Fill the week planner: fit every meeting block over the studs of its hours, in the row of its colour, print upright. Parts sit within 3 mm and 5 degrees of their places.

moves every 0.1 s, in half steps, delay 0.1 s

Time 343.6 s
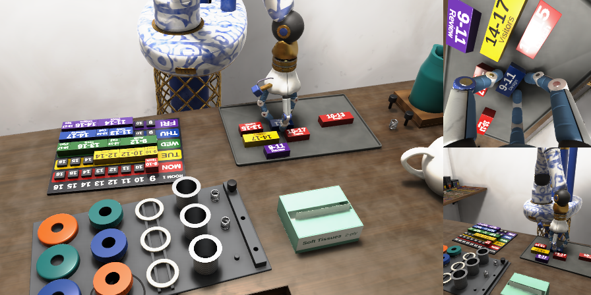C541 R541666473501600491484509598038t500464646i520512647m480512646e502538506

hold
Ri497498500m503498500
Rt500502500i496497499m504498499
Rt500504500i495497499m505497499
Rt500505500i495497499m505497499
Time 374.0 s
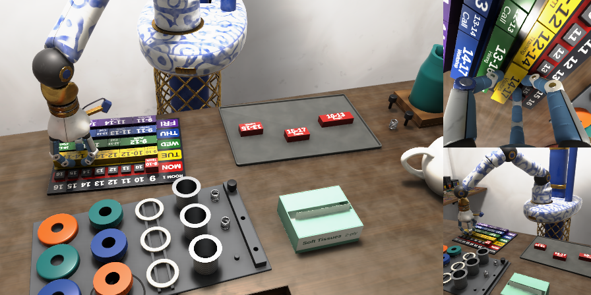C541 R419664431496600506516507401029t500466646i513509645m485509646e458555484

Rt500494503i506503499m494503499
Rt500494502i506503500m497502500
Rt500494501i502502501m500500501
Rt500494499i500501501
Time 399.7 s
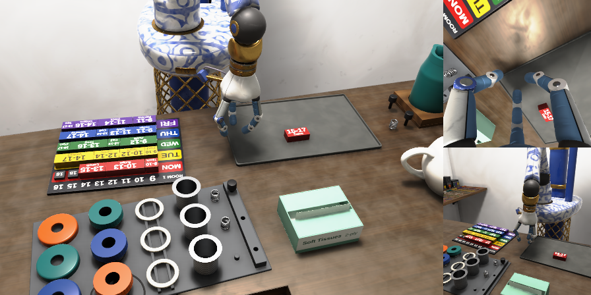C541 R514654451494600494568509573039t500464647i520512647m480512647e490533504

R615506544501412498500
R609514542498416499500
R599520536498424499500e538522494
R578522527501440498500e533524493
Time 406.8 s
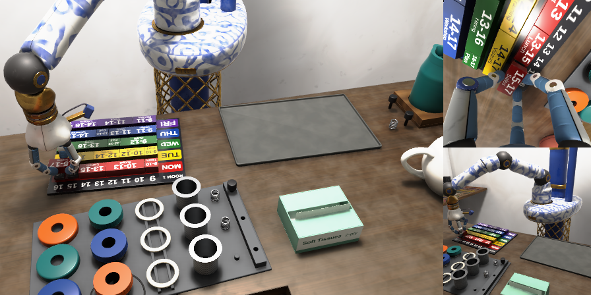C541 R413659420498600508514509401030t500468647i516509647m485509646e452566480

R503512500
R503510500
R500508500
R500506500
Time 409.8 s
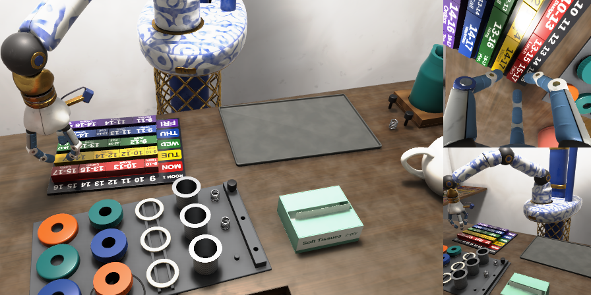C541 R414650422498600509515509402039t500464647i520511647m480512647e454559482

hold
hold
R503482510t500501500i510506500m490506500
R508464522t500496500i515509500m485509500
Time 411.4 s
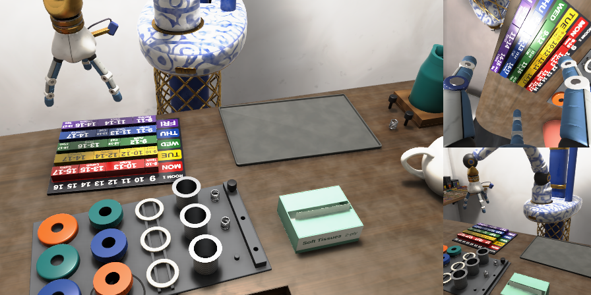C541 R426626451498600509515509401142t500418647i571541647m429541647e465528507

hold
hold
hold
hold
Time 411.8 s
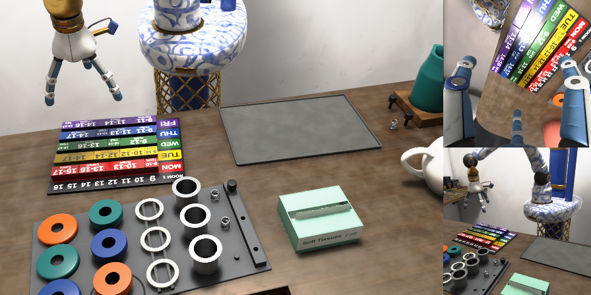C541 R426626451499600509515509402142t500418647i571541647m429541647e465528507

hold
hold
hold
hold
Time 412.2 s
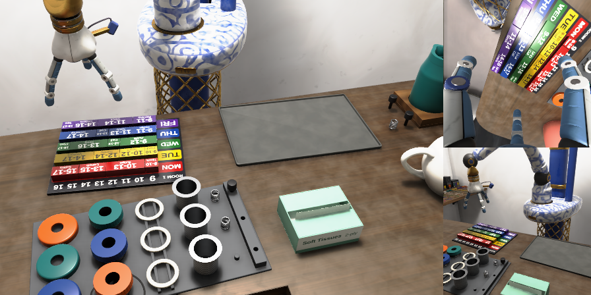C541 R426626451499600509515509402142t500418647i571541647m429541647e465528507

done
